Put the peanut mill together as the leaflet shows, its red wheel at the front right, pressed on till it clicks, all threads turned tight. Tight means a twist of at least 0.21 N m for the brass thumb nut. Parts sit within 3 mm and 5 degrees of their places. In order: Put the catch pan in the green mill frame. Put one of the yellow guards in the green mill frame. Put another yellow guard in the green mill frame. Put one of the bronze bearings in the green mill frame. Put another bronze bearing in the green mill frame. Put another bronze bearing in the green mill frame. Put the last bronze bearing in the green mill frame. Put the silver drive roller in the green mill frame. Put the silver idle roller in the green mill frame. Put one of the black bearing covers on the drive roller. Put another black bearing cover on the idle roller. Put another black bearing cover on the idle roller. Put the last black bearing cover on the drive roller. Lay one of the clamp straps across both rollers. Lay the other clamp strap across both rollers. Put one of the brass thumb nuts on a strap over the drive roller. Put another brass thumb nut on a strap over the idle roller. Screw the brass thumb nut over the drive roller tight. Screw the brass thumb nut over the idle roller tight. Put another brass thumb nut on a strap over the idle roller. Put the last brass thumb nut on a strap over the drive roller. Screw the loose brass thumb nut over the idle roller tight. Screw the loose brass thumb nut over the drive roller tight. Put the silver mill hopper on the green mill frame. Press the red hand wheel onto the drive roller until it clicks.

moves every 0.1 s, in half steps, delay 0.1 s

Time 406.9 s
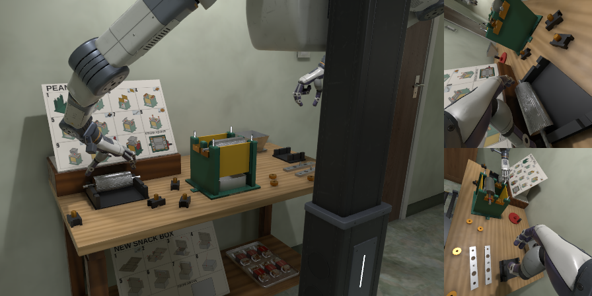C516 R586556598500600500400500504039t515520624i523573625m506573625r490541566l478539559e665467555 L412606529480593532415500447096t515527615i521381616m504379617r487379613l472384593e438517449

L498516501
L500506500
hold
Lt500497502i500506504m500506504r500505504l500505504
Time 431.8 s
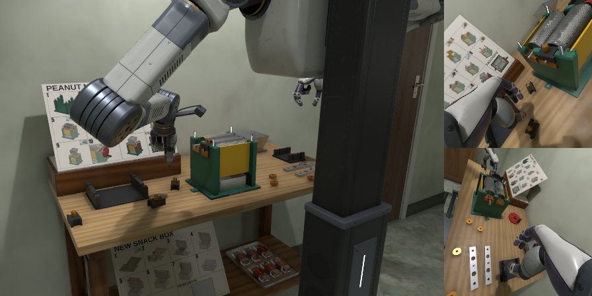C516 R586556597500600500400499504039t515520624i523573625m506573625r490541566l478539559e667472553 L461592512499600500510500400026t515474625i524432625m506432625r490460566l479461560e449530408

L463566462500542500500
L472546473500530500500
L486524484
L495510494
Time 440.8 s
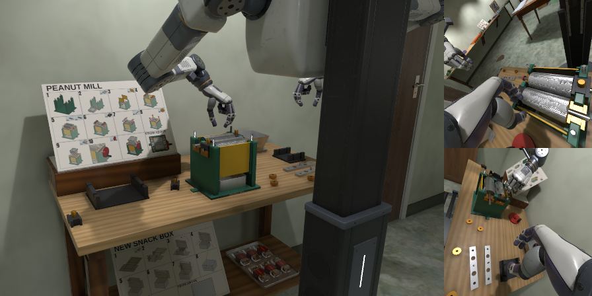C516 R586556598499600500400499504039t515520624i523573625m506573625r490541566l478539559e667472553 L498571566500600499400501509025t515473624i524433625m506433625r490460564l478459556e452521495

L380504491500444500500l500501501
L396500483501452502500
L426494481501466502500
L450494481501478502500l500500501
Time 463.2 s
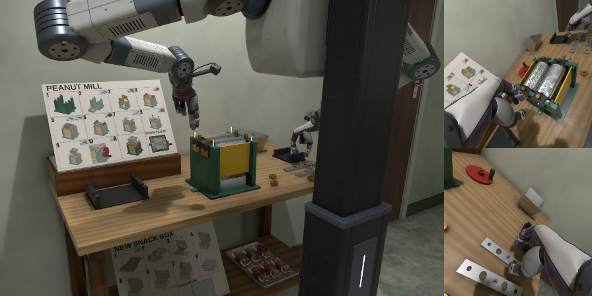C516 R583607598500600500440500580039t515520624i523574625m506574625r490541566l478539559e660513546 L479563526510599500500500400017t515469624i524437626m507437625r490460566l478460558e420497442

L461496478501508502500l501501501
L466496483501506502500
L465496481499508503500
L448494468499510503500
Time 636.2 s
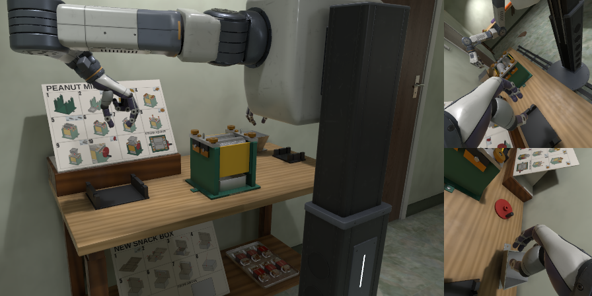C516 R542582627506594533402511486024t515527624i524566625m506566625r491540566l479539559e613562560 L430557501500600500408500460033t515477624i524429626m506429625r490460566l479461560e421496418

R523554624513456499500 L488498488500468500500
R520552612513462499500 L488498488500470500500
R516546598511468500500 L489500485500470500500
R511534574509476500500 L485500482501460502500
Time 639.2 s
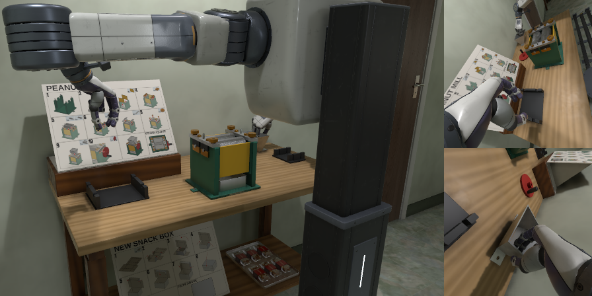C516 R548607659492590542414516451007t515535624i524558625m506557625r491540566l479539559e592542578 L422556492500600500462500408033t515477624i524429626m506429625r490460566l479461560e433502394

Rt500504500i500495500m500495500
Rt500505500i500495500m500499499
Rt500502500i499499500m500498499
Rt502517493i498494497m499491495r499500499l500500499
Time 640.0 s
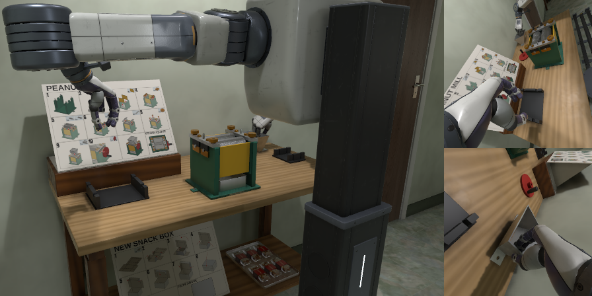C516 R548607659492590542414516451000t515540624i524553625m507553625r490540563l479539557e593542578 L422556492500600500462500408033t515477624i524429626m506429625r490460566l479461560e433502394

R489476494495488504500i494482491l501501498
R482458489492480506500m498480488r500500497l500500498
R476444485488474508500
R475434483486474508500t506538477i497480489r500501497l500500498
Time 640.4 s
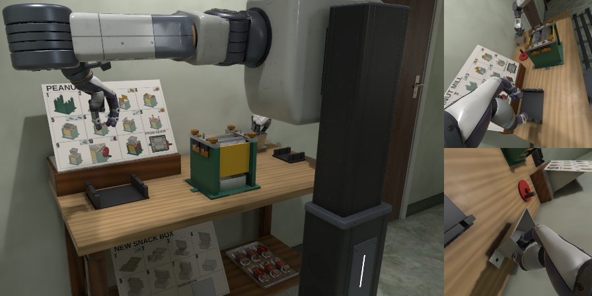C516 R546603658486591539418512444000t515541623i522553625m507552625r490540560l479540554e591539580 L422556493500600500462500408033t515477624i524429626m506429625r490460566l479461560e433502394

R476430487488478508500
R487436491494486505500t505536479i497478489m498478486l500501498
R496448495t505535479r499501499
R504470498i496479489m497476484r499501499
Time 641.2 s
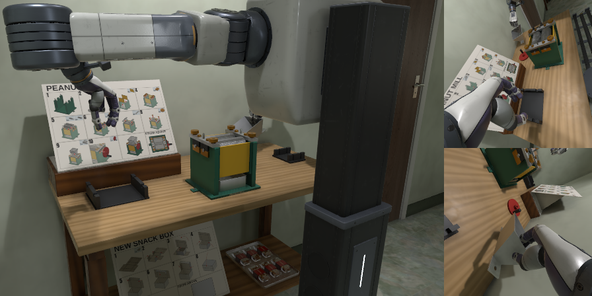C516 R542587655477593530427503432000t515543623i524553625m507554627r490542557l478541551e589531583 L422556493500600500462500408033t515477624i524429626m506429625r490460566l479461560e433502394

R496488486499500503500
R493478470496502506500
R490468448495502509500
R488456429493504510500
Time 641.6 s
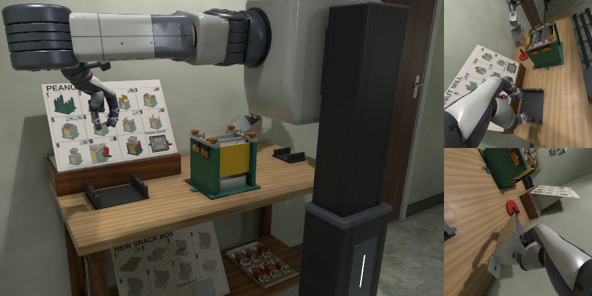C516 R541585652475593529427502432000t515543623i524553625m507554627r490542557l478541551e592536581 L422556493500600500462500408033t515477624i524429626m506429625r490460566l479461560e433502394

R483444409492504512500
R479434395491504515500t506535480i495481490m497475483r500501499
R474430389490504518500
R473430387490504518500
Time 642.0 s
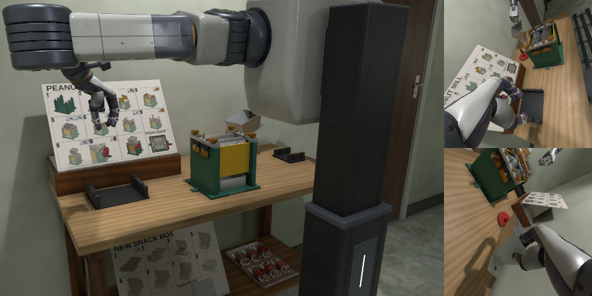C516 R537573633468591526425492435000t515543623i523553625m507554627r490542556l478541551e604554570 L422556493500600500462500408033t515477624i524429626m506429625r490460566l479461560e433502394

R474432393490504518500
R476438403490502518500
R479450424493502514500
R483464444493502510500
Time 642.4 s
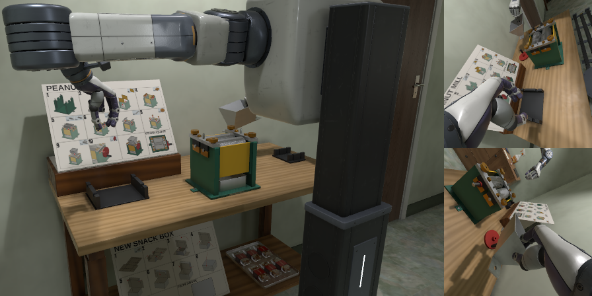C516 R532562614460589522424482437000t514543623i522554625m506554627r490543556l478541551e607560563 L422556492500600500462500408033t515477624i524429626m506429625r490460566l479461560e433502394

R489474461494502507500
R490478467496500506500
R490478467496500506500 L500500500
R490476463496502506500
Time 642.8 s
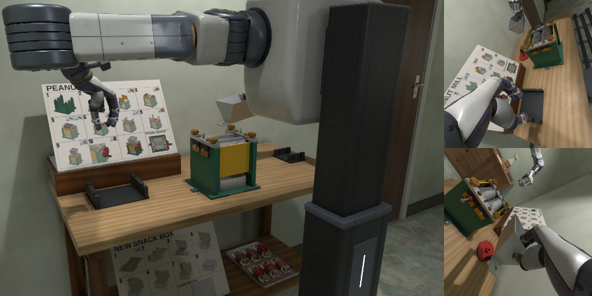C516 R529556605456588520424477439000t514543623i522554625m506554627r490543556l478541551e607563560 L422556493500600500462500408033t515477624i524429626m506429625r490460566l479461560e433502394

R484472441495502509500
R480468417494502511500t506534481i496480490m498474482
R476474393493502514500e491540447
R472482379493504514500e489546432
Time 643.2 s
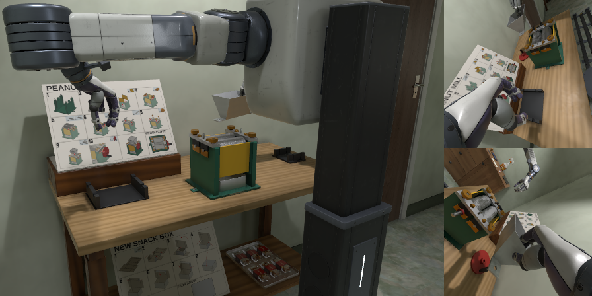C516 R525550591451585518425470441000t514542623i524553625m506554627r490543556l478541551e606569553 L422556493500600500462500408033t515477624i524429626m506429625r490460566l479461560e433502394

R471500373495504513500e494548419
R473512376494502511500t506535480i494482491e501544414
R478520389495502509500e504538417
R483518409496502506500e505530428
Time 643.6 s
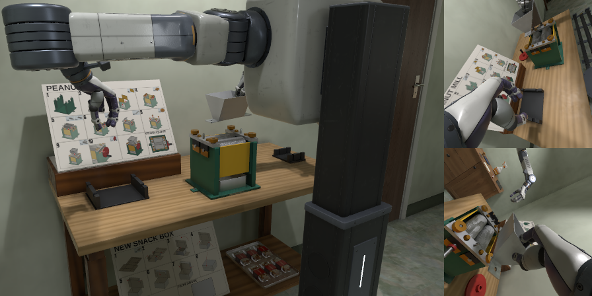C516 R519551566445582517426462444000t514542623i525552625m506554627r490543556l478541551e605578537 L422556492500600500462500408033t515477624i524429626m506429625r490460566l479461560e433502394

R489522441498500505500e507520442
R492526468
R497520488
R501508497498500501500
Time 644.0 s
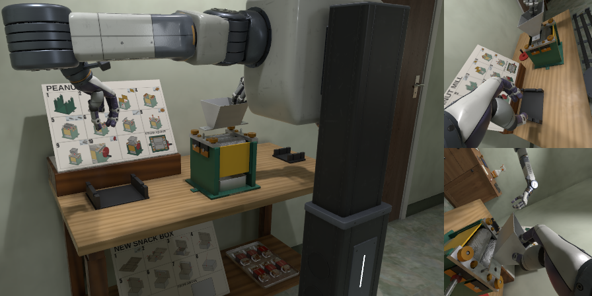C516 R517555555443581517427460444000t514542623i525552625m506554627r490543556l478541551e607581528 L422556492500600500462500408033t515477624i524429626m506429625r490460566l479461560e433502394

hold
R500498500m497473481
hold
R500500500498502501500
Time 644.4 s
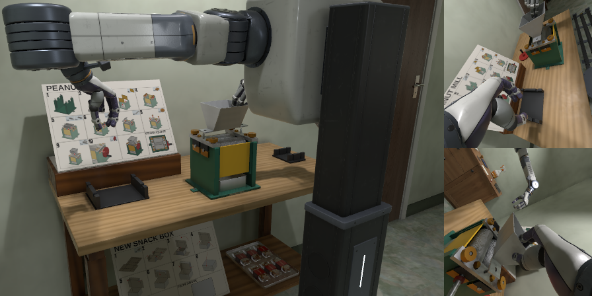C516 R517556555443581516427460445000t514542623i525552625m506554627r490543556l478541551e607581528 L422556492500600500462500408033t515477624i524429626m506429625r490460566l479461560e433502394

R500500500496504502500
R500502500496506502500
R498502501496506502500t507535480m497473480
hold
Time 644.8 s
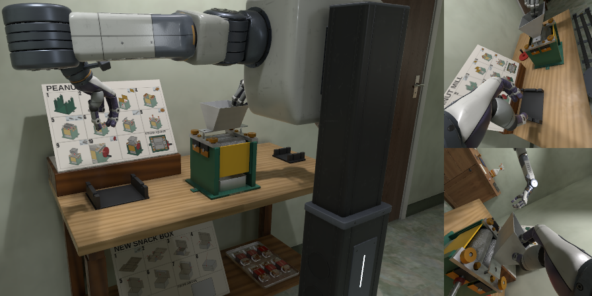C516 R517556556443581517426459448000t514542623i525552625m507554627r490543556l478541551e607581526 L422556492500600500462500408033t515477624i524429626m506429625r490460566l479461560e433502394

hold
hold
hold
R500500500
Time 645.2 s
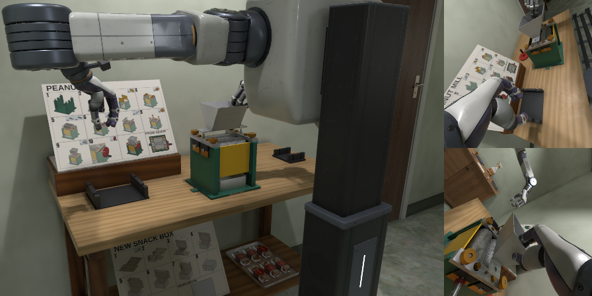C516 R516557556443581516425458449000t515542623i525552625m506554627r490543556l478541551e607581526 L422556492500600500462500408033t515477624i524429626m506429625r490460566l479461560e433502394

R499506498
R499510498
R500514500499500503500
R500512500t508534481
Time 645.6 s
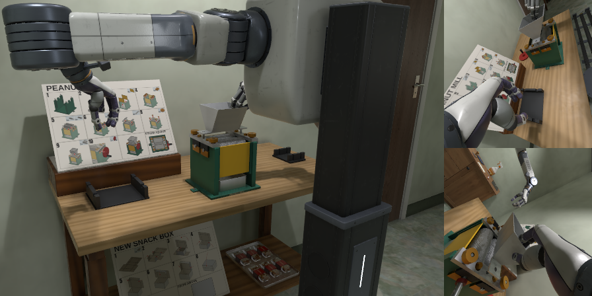C516 R516558556443581517425458448000t515542623i525552625m506554627r490543556l478541551e607581525 L422556492500600500462500408033t515477624i524429626m506429625r490460566l479461560e433502394

R502508499
hold
hold
Ri494481490m497473479
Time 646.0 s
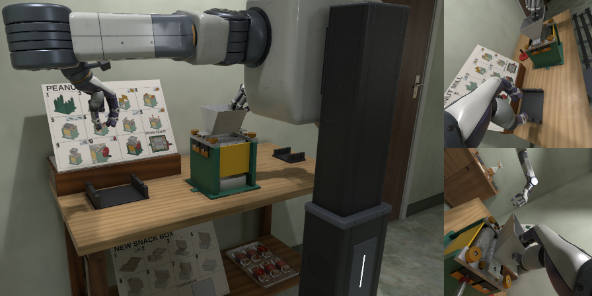C516 R516560556443580516426457449000t515542623i525552625m506554627r490543556l478541551e608582523 L422556492500600500462500408033t515477624i524429626m506429625r490460566l479461560e433502394

R500498500
R500502500
R500508500
R500514500
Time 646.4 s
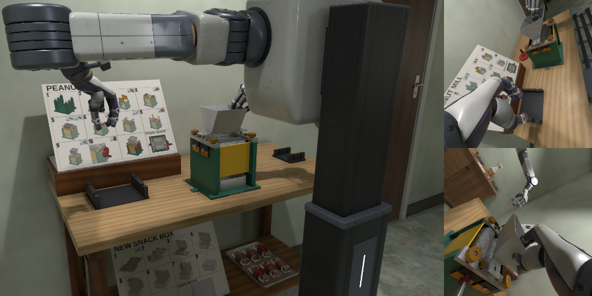C516 R516560556443580516426457449000t514542623i521553625m507554626r490543556l478541551e609582523 L422556492500600500462500408033t515477624i524429626m506429625r490460566l479461560e433502394

R500516500
R500514500500500500500t504518493i499490496m498485491
Rt500499500i500499500m500499500
R500500500t500498500i500502500m499502500
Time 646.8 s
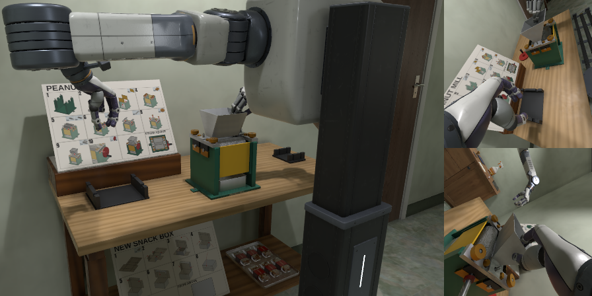C516 R516563556443580516426458448000t515541624i522554625m510554627r490543556l478541551e610582522 L422556492500600500462500408033t515477624i524429626m506429625r490460566l479461560e433502394

Rt500496500i500504500m497504500
R500490500t500492500i500509500m499510499r500499502l500499502
R500472500t501490500i501509500m499509498r500497503l501497503e485500516
R500448500t501494501i501505500m499505499r500498506l500498505e474496534
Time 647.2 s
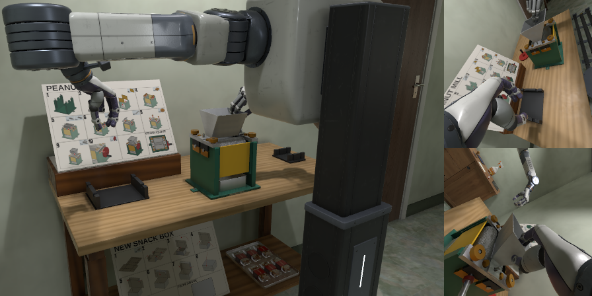C516 R516562556443580516426457449011t514535624i522560625m507561626r490542557l478541552e609582522 L422556492500600500462500408033t515477624i524429626m506429625r490460566l479461560e433502394

R500426500i501501500m500500499r500499504e463490554
R500418500l500500502e463484563
R500432500i501500500r500500502l501500502e466484557
R500458500m500499500r500499503e477488537
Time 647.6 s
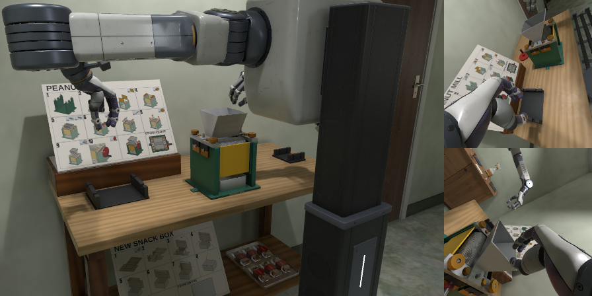C516 R516547556443580516426458449018t515531625i523563625m507564625r490540562l478539556e603580531 L422556492500600500462500408033t515477624i524429626m506429625r490460566l479461560e433502394

R500480500r500500502l501500502e488494517
Rr500500502l500500502
hold
Rr500500502
B500501500
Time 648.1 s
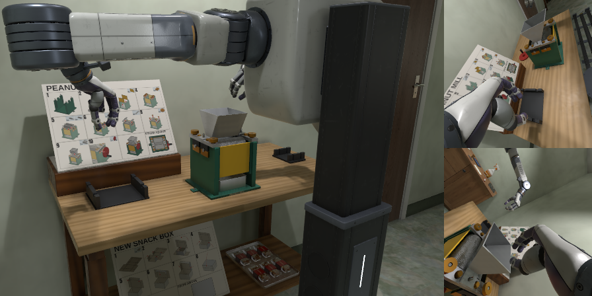C516 R516544556443580516426458449017t515531625i524563625m507563625r490540565l478539559e600579536 L422556492500600500462500408033t515477624i524429626m506429625r490460566l479461560e433502394

B500509500
B500522500
B500538500
B501550500
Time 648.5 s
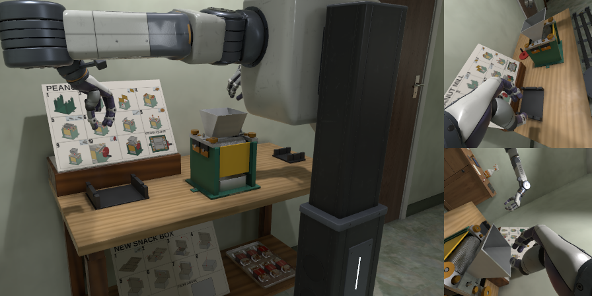C516 R513544553442580516426457449017t515531625i524563625m507563625r490540566l478539559e597579533 L418556490499600500462500408033t515477624i524429626m506429625r490460566l479461560e430502391

B501557500
B501557500
B501551500
B501540500
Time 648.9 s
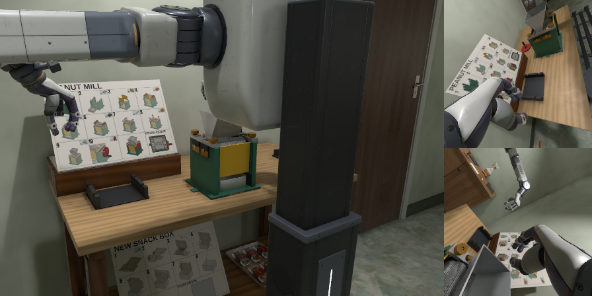C516 R491544540443581516425458448017t515531625i524563625m507563625r490540566l478539559e578579522 L397557477500600500462500408033t515477624i524429626m506429625r490460566l479461560e411502380

B500525500
hold
hold
hold
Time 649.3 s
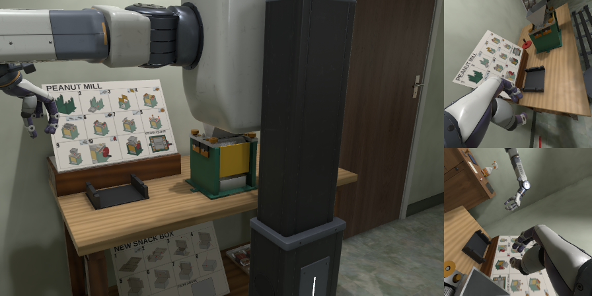C516 R483544535443581516425458448017t515531625i524563625m507563625r490540566l478539559e568579515 L389557472500600501462501408033t515477624i524429626m506429625r490460566l479461560e401502373

hold
hold
hold
hold
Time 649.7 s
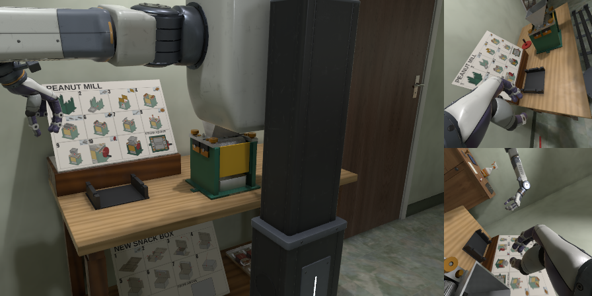C516 R484544536443580516426458449017t515531625i524563625m507563625r490540566l478539559e569579516 L390557472500600500462500408033t515477624i524429626m506429625r490460566l479461560e401502374

hold
hold
hold
hold
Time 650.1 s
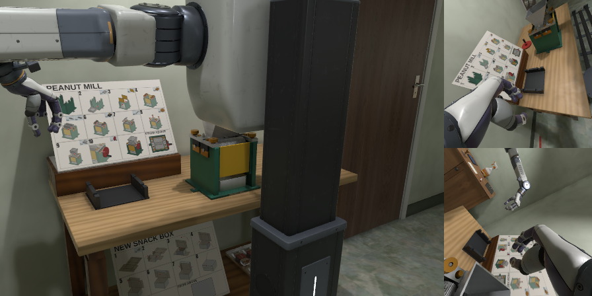C516 R485544536443580516426457449017t515531625i524563625m507563625r490540566l478539559e569579516 L390556473500600500462500408033t515477624i524429626m506429625r490460566l479461560e401502374

R497498517498502496500t500492500i500508500m500508500
R496498539499504492500t500490500i500510500m500510500
R493500571497508488500
R491506592495510485500e482472558
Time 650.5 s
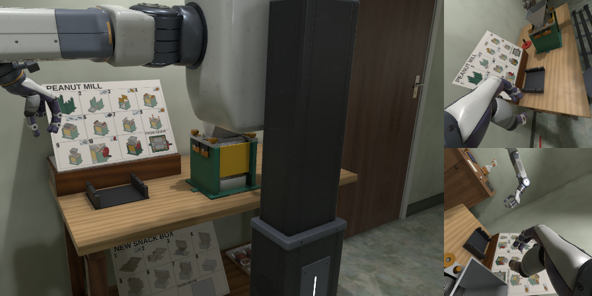C516 R484543540446582517423460450033t515523625i524571625m507571625r490540566l478539559e568577519 L390556472500600500462500408033t515477624i524429626m506429625r490460566l479461560e401502374

R495516601494510483500e485470555
R498522593494510483500e492474545
R501520570496508486500
R502516548499506492500
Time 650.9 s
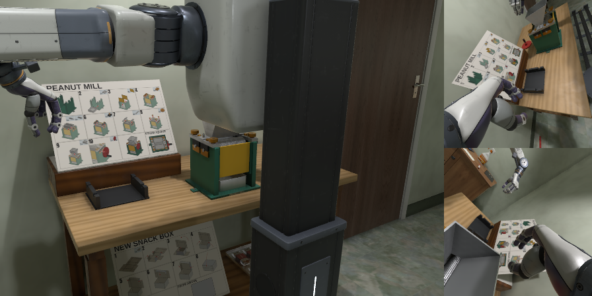C516 R484547559457589516416467457037t515521625i524573625m507573625r490540566l478539559e565572530 L390556473500600500462500408033t515477624i524429626m506429625r490460566l479461560e401502374

R502514534499504494500
R502516534499504494500
R501526546498506490500
R501542561494510487500
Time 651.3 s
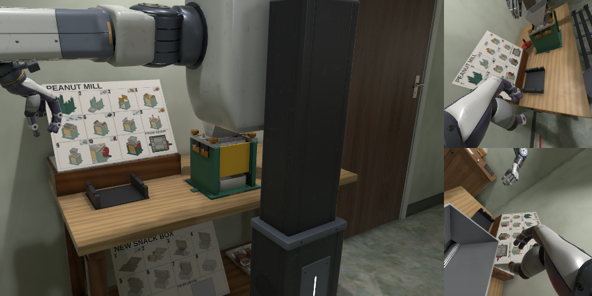C516 R484550567462591516413471460037t515521625i524573625m507573625r490540566l478539559e565569533 L390556472500600500462500408033t515477624i524429626m506429625r490460566l479461560e401502374

R504566577492512482500
R506586585491514480500e496488515
R507604584488514479500e492490512
R507614578487516477500e490492511
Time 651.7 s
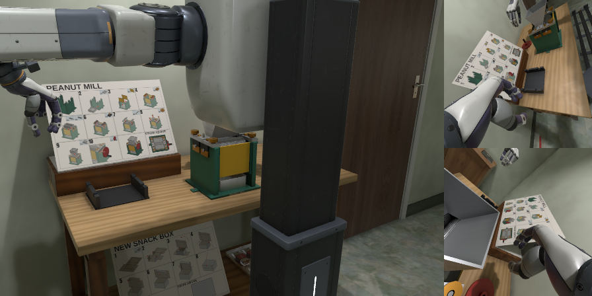C516 R486564582475596513407479469037t515521625i524573625m507573625r490540566l478539559e566567537 L390556473500600500462500408033t515477624i524429626m506429625r490460566l479461560e401502374

R507622574487516477500e486490513
R507622569487516477500
R507614560488514479500
R506598552492512482500
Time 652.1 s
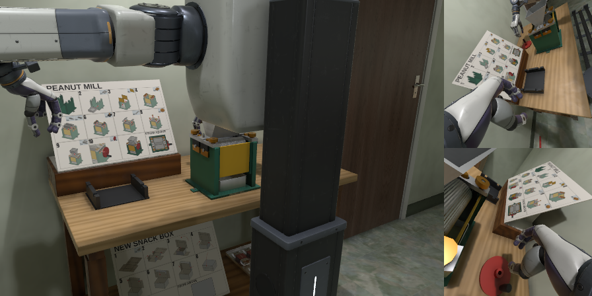C516 R488591598493600503402494482037t515521625i524573625m507573625r490540566l478539559e561563541 L390556473500600500462500408033t515477624i524429626m506429625r490460566l479461560e401502374

R505574540494508487500
R503550527496506491500
R502524514
R500508504
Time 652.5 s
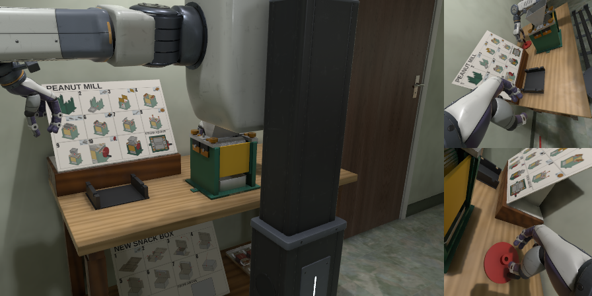C516 R490603604500600499401500486037t515521625i524573625m507573625r490540566l478539559e558561543 L390556473500600500462500408033t515477624i524429626m506429625r490460566l479461560e401502374

hold
hold
R500516500500506500500
R501534502500512500500
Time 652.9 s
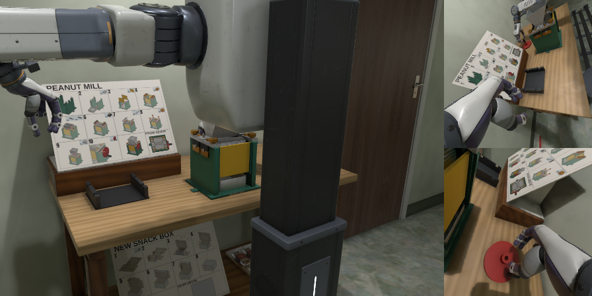C516 R489604604500600500401500488037t515521625i524573625m507573625r490540566l478539559e557561543 L390556472500600500462500408033t515477624i524429626m506429625r490460566l479461560e401502374

R503550501500510500500
R501552502
R500550500
R500542500
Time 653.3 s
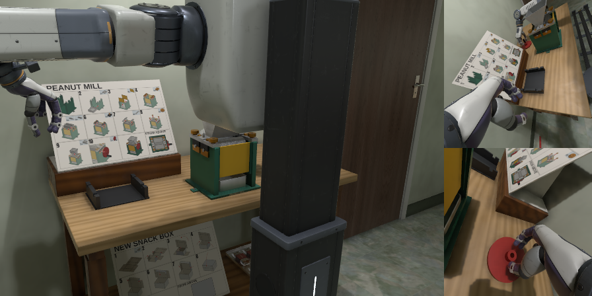C516 R490614604500600500400500492037t515521625i524573625m507573625r490540566l478539559e557562541 L390556473500600500462500408033t515477624i524429626m506429625r490460566l479461560e401502374

R500526500
hold
hold
Rt500506500i500495500m500495500
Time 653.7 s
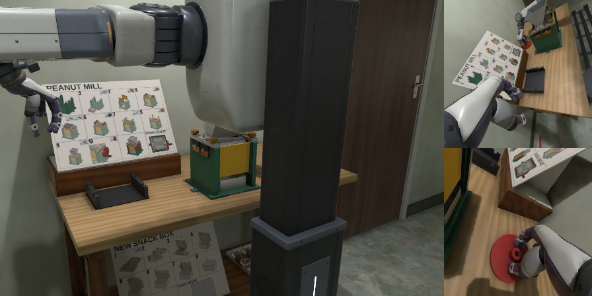C516 R490617604500600500400500492037t515521625i524573625m507573625r490540566l478539559e556562541 L390556472500600500462500408033t515477624i524429626m506429625r490460566l479461560e401502374

hold
Rt500507500i500495500m500495500
Rt500506499i500495500m500495500
Rt500506499i500495500m500495500
